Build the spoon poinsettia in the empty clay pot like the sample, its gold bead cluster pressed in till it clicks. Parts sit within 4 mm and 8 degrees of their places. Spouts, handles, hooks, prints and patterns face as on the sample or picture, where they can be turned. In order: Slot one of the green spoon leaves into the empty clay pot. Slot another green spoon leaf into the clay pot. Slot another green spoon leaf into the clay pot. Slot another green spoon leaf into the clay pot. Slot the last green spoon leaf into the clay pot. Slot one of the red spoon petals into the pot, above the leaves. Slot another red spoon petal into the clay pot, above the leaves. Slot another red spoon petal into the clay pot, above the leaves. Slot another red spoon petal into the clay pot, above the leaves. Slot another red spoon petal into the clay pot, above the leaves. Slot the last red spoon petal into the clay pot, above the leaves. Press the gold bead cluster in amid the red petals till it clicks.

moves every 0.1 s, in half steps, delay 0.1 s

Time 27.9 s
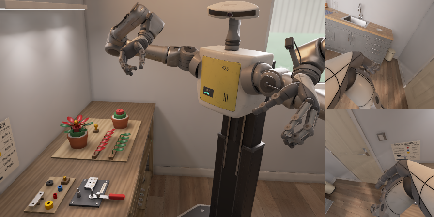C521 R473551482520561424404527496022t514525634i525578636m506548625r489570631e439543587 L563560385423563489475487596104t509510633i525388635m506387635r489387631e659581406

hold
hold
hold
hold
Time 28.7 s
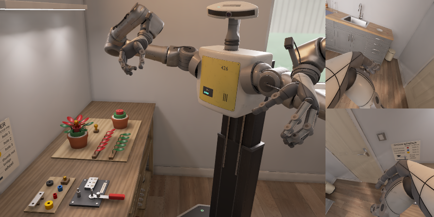C521 R472551483520561423404527496022t514525634i525578636m506548625r489570631e439543586 L563560385423563489475487596104t509510633i525388635m506387635r489387631e659581407

R497506503501502497500
R482526509502510488500e502504521
R462558522505522476500e505506543
R439594540510536461500e507512566
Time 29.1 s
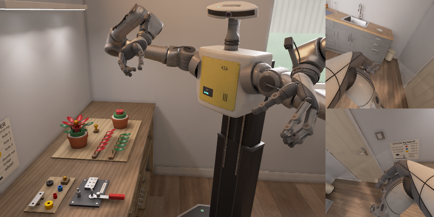C521 R471553483520561423405530499022t514525634i525578636m506548625r489570631e439543588 L563560385423563489475487596104t509510633i525388635m506387635r489387631e659581407

R420626563512552450500e515510585
R407654590515570440500e524506601
R405672623515584436500e535502613
R413682656515598436500e546498617
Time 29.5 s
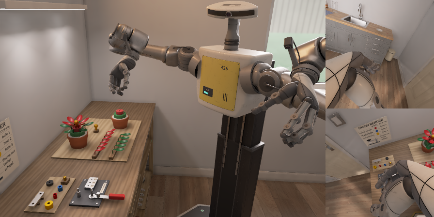C521 R457575492515561422422555528022t514525634i525578636m506548625r489570631e442545606 L562560385423563489475487596104t509510633i525388635m506387635r489387631e659581407

R427678687516608438500e556492611
R447668709516614444500e563488608
R470646717515614453500e567480591
R492620708517606463500e564476578
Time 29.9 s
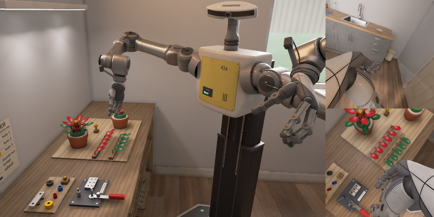C521 R437618533483568429504572569022t514525634i525578636m506548625r489570631e455544631 L562560386423563489475487596104t509510633i525388635m506387635r489387631e659582407

R509590682517590472500e556478559
R518562644513570479500e545482542
R515536595510548487500
R511516547506524493500
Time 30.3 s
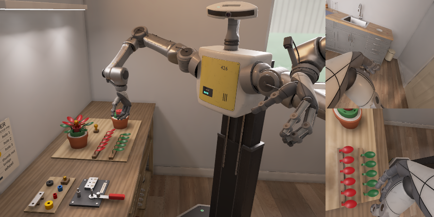C521 R437639573459580457563559551022t514525634i525578636m506548625r489570631e468538645 L562560386423563489475487596104t509510633i525388635m506387635r489387631e659581407

R505504513
hold
hold
hold
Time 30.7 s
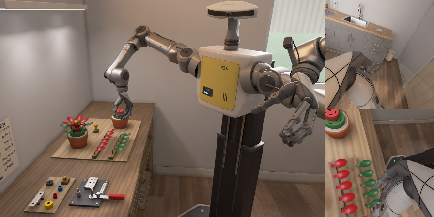C521 R438642580458583463570556545022t514525634i525578636m506548625r489570631e470538647 L562560385423563489475487596104t509510633i525388635m506387635r489387631e659581407

hold
hold
R502500499
hold
R502498499
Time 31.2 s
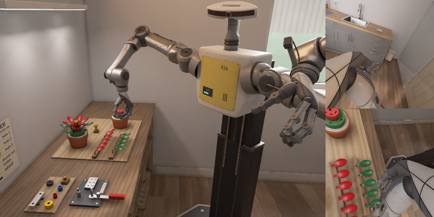C521 R438642579458583463569556546022t514525634i525578636m506548625r489570631e470538647 L562560386423563489475487596104t509510633i525388635m506387635r489387631e659581407

hold
hold
R502506499503496503500
R504514498504490505500
R505518496507484508500
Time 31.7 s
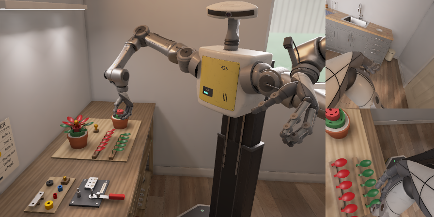C521 R438642579458583463569556546022t514525634i525578636m506548625r489570631e470538647 L562560386423563489475487596104t509510633i525388635m506387635r489387631e659581407

R507520495511478511500
R507522495513474512500
R509524494516470513500
R507524495516470513500
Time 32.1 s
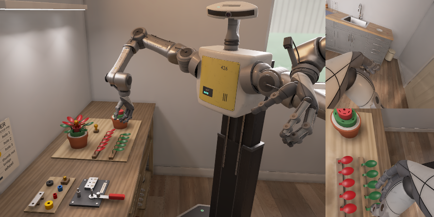C521 R439646578457582463558557558022t514525634i525578636m506548625r489570631e466541644 L562560386423563489475487596104t509510633i525388635m506387635r489387631e659581407

R507524495514470514500
R507524495515470516500
R507522495515470516500
R507522495516472513500
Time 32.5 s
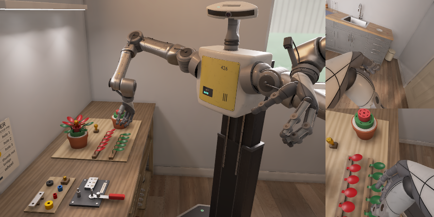C521 R440652577458582462534553577022t514525634i525578636m506548625r489570631e461546639 L562560386423563489475487596104t509510633i525388635m506387635r489387631e659581407

R509522494516472513500e472522468
R507520495513476512500
R505518496510480509500
R506518498507486506500
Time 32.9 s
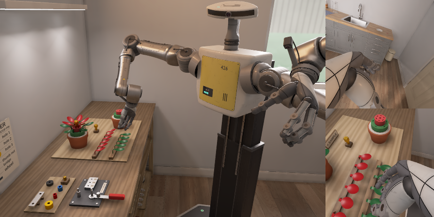C521 R441657575458582462512546588022t514525634i525578636m506548625r489570631e456551634 L562560385423563489475487596104t509510633i525388635m506387635r489387631e659581407

R506514500504492505500
R504508500502496504500
hold
hold
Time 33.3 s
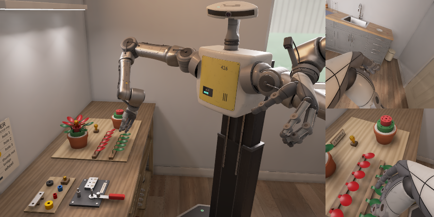C521 R442660575458582462504544590022t514525634i525578636m506548625r489570631e454554631 L562560386423563489475487596104t509510633i525388635m506387635r489387631e659581407

hold
R501502491503498497500
R499506481508496493500
R495508472513494488500
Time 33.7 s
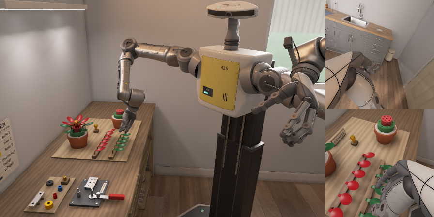C521 R442661573459584463504542591022t514525634i525578636m506548625r489570631e453554631 L563560386423563489475487596104t509510633i525388635m506387635r489387631e659581407

R496512469516492487500
R495516467521488483500
R494518464522488480500
R496520463524488479500
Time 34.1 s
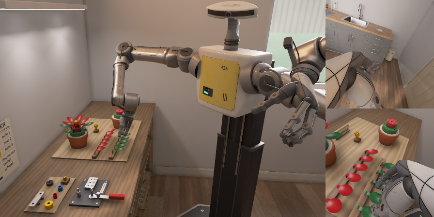C521 R442664567472592472501529596022t514525634i525578636m506548625r489570631e447559621 L562560385423563489475487596104t509510633i525388635m506387635r489387631e659581407

R496524465524486479500
R496528469521486478500
R497530476522488480500
R497528482519490484500
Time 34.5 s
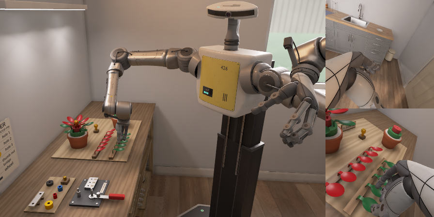C521 R441670560490599487495513599022t514525634i525578636m506548625r489570631e442566608 L562560385423563489475487596104t509510633i525388635m506387635r489387631e659581407

R498526486514492488500
R500522494510494492500
R500520500507496495500
R501512502
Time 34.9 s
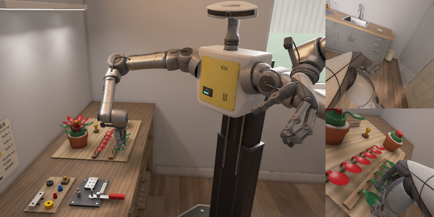C521 R441676557499600497490503599022t514525634i525578636m506548625r489570631e440572598 L562560385423563489475487596104t509510633i525388635m506387635r489387631e659581407

hold
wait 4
R499500503
hold
hold
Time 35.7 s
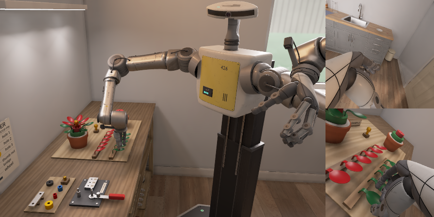C521 R441677557499600498490502599022t514525634i525578636m506548625r489570631e440573597 L563560385423563489475487596104t509510633i525388635m506387635r489387631e659581407

hold
R503510501
R503522501e499512487
R501526502e500514483
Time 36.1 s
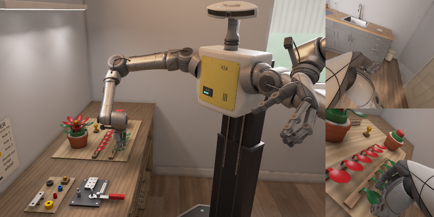C521 R441679557499600498490502599022t514525634i525578636m506548625r489570631e440574597 L563560385423563489475487596104t509510633i525388635m506387635r489387631e659581407

R500520500500500500500
R501510502
hold
hold
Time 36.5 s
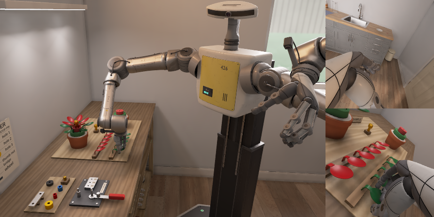C521 R441682557499600498490502599022t514525634i525578636m506548625r489570631e440576594 L562560385423563489475487596104t509510633i525388635m506387635r489387631e659581407

Rt500502501i501498500r500498500
R501500502t500501501
Rt500502501
Rt501504500i500498500r500498500
Rt501505500
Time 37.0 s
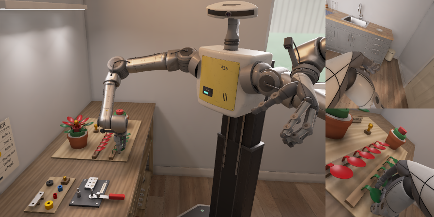C521 R441683557499600498490502599019t515527635i526576636m506548625r489568631e440576595 L562560385423563489475487596104t509510633i525388635m506387635r489387631e659581407

Rt501505500i500498500r500498500
Rt501505500
Rt501507499
Rr499498500
Rt501507499
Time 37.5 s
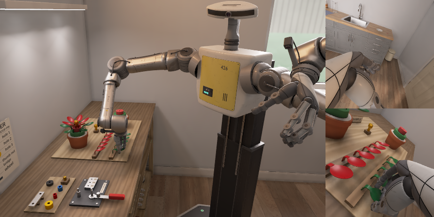C521 R441683557499600498490502599016t515530636i526576636m506548625r489567632e440576595 L563560385423563489475487596104t509510633i525388635m506387635r489387631e659581407

Rt501507499
Rt501507499
R501496502
R501488502
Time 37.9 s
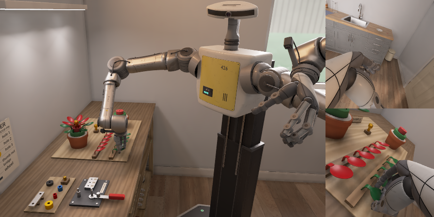C521 R441683557499600498490502599015t515531635i526577636m506548625r488567632e440576595 L563560385423563489475487596104t509510633i525388635m506387635r489387631e659581407

R501478502
R501470502
R501464502
R502456506
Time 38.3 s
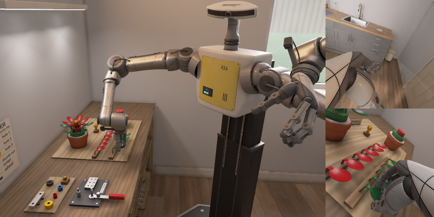C521 R441679557499600498490502599015t515531635i526577636m506548625r488567632e440573596 L562560385423563489475487596104t509510633i525388635m506387635r489387631e659581407

R502446510500498500500
R500436526499494498500
R501430545499490498500
R502432568501486497500
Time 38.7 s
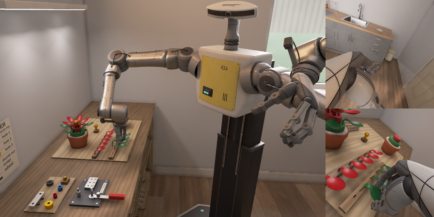C521 R441667560500600497488502599015t515531635i526577636m506548625r487567632e440565601 L562560385423563489475487596104t509510633i525388635m506387635r489387631e659581407

R500438586501482497500
R501450597501482497500
R501460603499482498500
R502468605501482497500
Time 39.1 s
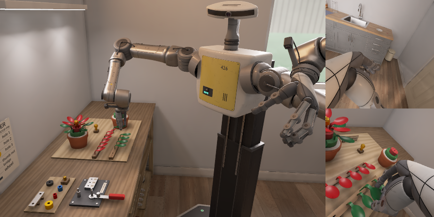C521 R441654577501600498476503597015t515531635i526577636m506548625r487567632e447552619 L563560386423563489475487596104t509510633i525388635m506387635r489387631e659582407

R502474607502482499500
R501478608502482499500
R501482608501482497500
R501484610501482497500
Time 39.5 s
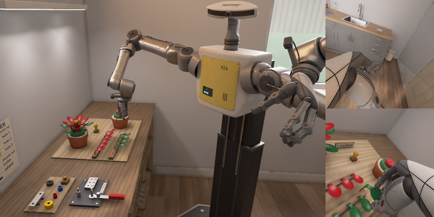C521 R441648599503600498463503593015t515531635i526577636m506548625r487567632e462542639 L562560386423563489475487596104t509510633i525388635m506387635r489387631e659581407

R501486610502482499500
R501488610500482500500
R503492609500482500500
R501494610502482499500e581468540
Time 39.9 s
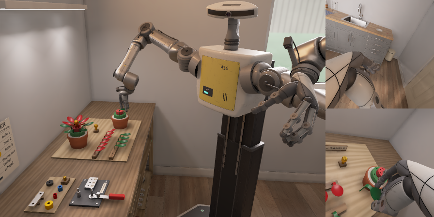C521 R442646623505600499451504587015t515531635i526577636m506548625r487567632e480532653 L562560386423563489475487596104t509510633i525388635m506387635r489387631e659581407

R501494610502482499500
R502496605500484500500
R503496602502484499500
R502500590502486499500
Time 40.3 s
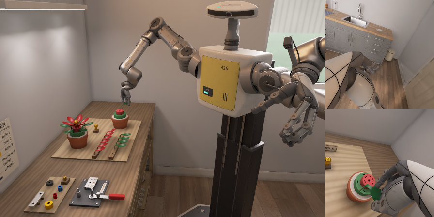C521 R442645646506600500439504579015t515531635i526577636m506548625r487567632e496526660 L562560386423563489475487596104t509510633i525388635m506387635r489387631e659581407

R502506575500492500500
R501512549500496500500
R501512530
R503508514
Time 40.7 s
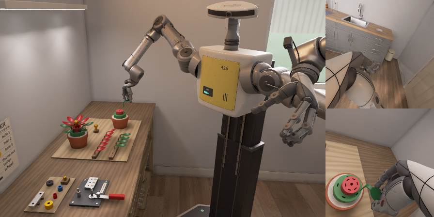C521 R442647662507600501434504575015t515531635i526577636m506548625r487567632e500523660 L562560386423563489475487596104t509510633i525388635m506387635r489387631e659581407

hold
R502500499
hold
R502500499
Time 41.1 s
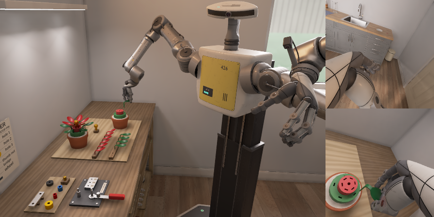C521 R443648663507600501434504575015t515531635i526577636m506548625r487567632e499523660 L562560386423563489475487596104t509510633i525388635m506387635r489387631e659581407

R504510498502498504500
R504522498
R504528500502498504500
R503528501
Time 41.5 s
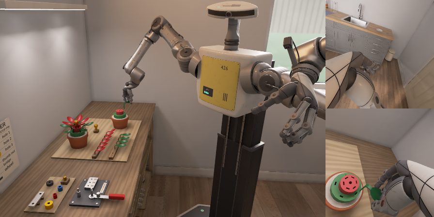C521 R443650663506600502433502574015t515531635i526577636m506548625r487567632e497525660 L562560386423563489475487596104t509510633i525388635m506387635r489387631e659581407

R504524500503500501500
R503518501
R503514501
R503512501
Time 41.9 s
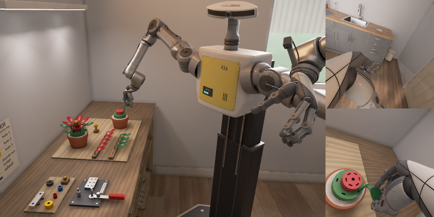C521 R443656663505600503433501574015t515531635i526577636m506548625r487567632e492528659 L562560386423563489475487596104t509510633i525388635m506387635r489387631e659581407

R502506499
hold
hold
hold
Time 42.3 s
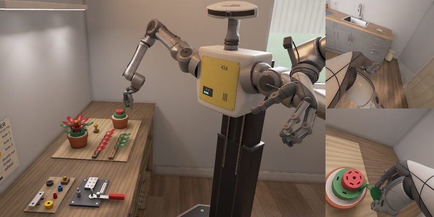C521 R443658663505600503433501574015t515531635i526577636m506548625r487567632e490529658 L562560386423563489475487596104t509510633i525388635m506387635r489387631e659581407

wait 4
R504504498
R504510498
R503512501
R501514502
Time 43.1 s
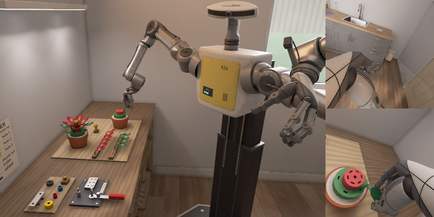C521 R443659663504600503433501574015t515531635i526577636m506548625r487567632e489529658 L562560386423563489475487596104t509510633i525388635m506387635r489387631e659581407

R501512502
R502510499
hold
R503500501
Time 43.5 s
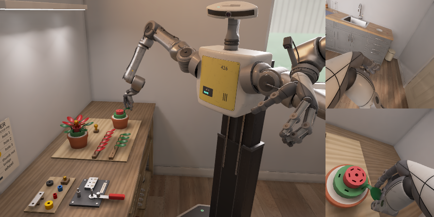C521 R443662663505600503433501574015t515531635i526577636m506548625r487567632e486531657 L562560386423563489475487596104t509510633i525388635m506387635r489387631e659581407

hold
hold
Rt500497500i499502500r500502500
hold
hold
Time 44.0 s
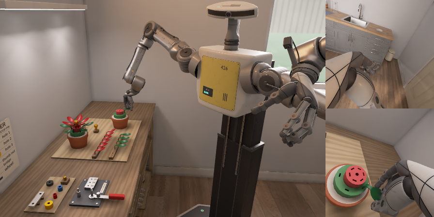C521 R443662663505600503433501574016t515531635i526578636m506548625r487568632e486531657 L562560386423563489475487596104t509510633i525388635m506387635r489387631e659581407

Rt500497500i499501500
hold
Ri500500499r501501499
Rt500498500i501499500
Rt500498499i501499500
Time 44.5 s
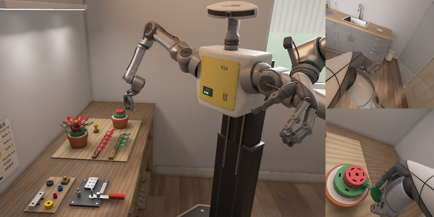C521 R443662663505600503433501574021t515527635i524579636m506548625r488569632e486531657 L562560386423563489475487596104t509510633i525388635m506387635r489387631e659581407

Ri500498500
Rt500498500i500499500
Rt500499500
hold
Rt500501499i500500499
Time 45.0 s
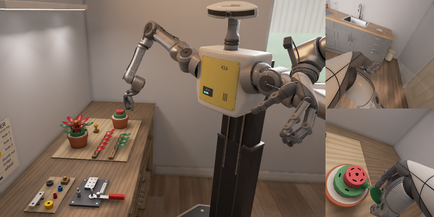C521 R443662663505600503433501574023t514524635i525578636m506548625r488570631e486531657 L562560386423563489475487596104t509510633i525388635m506387635r489387631e659581407

R502486499
R502474499
R503468497e534486514
R504468488498502501500
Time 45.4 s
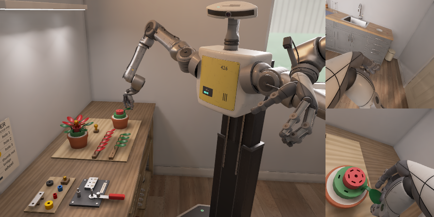C521 R443659663504600503433501574022t514525634i525578635m506548625r488570631e489530658 L562560386423563489475487596104t509510633i525388635m506387635r489387631e659581407

R502474467498506501500
R502484445498510501500
R499494418498514501500
R501498400498518501500
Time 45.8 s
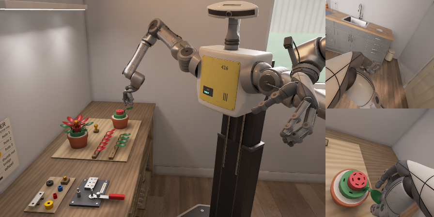C521 R443654656504600502436501577022t514525634i525578635m506548625r488570631e492528659 L563560386423563489475487596104t509510633i525388635m506387635r489387631e659581407

R502502393498520501500
R502502389498522501500
R502504389498522501500
R502506389498520501500
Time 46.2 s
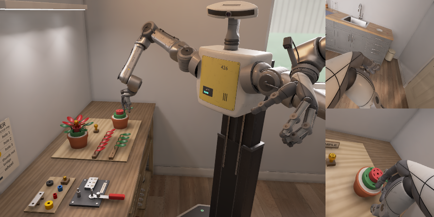C521 R442654633503600501448501585022t514525634i525578635m506548625r488570631e480533654 L562560386423563489475487596104t509510633i525388635m506387635r489387631e659581407

R502508387498520501500
R500510390498522501500
R501514392498522501500e420542416
R500516390498522501500e424540408
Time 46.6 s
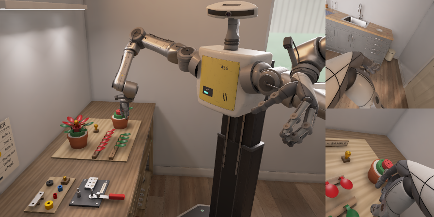C521 R442656609502600499462501592022t514525634i525578635m506548625r488570631e463542641 L562560386423563489475487596104t509510633i525388635m506387635r489387631e659581407

R500520390498520501500
R502528393498520501500
R502538400498520501500
R502546409498520501500
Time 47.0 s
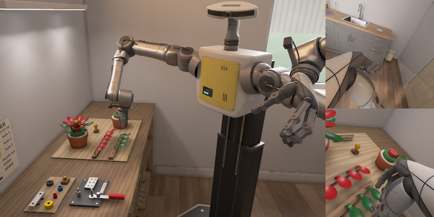C521 R442660588501600498475502597022t514525634i525578635m506548625r488570631e448551621 L562560385423563489475487596104t509510633i525388635m506387635r489387631e659581407

R503554432498516501500
R503558455498512501500
R502548480
R500534496
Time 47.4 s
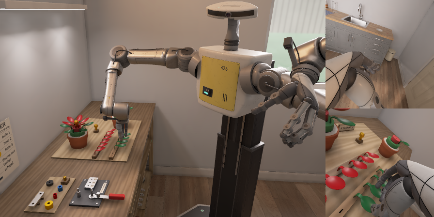C521 R442672570500600498490502599022t514525634i525578635m506548625r488570631e441564605 L562560385423563489475487596104t509510633i525388635m506387635r489387631e659581407

R501516502
R501504502498500501500
hold
hold
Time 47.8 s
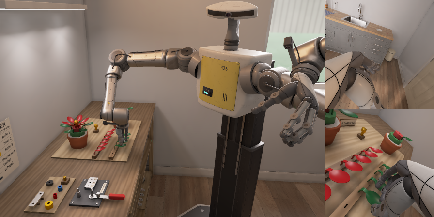C521 R442677569500600498490502599022t514525634i525578635m506548625r488570631e441567603 L563560386423563489475487596104t509510633i525388635m506387635r489387631e659581407

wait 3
R500500504
hold
R501498502
hold
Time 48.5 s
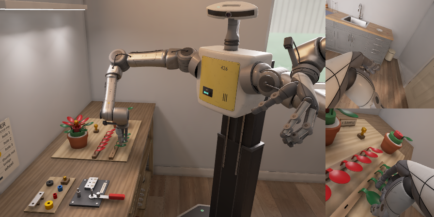C521 R442677569500600497490503599022t514525634i525578635m506548625r488570631e441567604 L562560385423563489475487596104t509510633i525388635m506387635r489387631e659581407

R501500502
R501512502501500502500
R501524502
R501526502
R501520502
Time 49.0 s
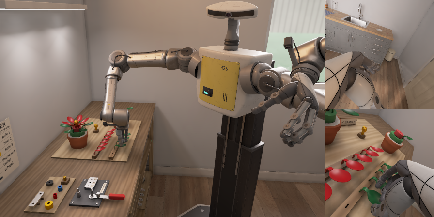C521 R442680569499600498490502599022t514525634i525578635m506548625r488570631e441569602 L563560385423563489475487596104t509510633i525388635m506387635r489387631e659581407

R503510501
hold
hold
hold
